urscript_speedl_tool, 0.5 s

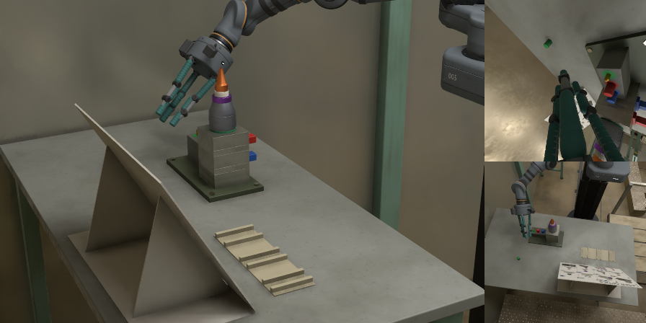R -185 595 1757, -58 65 -50, 49 76 41, 30. Camera 719, -1 38 93, 100 2 0

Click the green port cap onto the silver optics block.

speedl(in_tool([0.068, -0.029, 0.115, 0.00, 0.56, 0.47]), a=5)
rq_move(194)
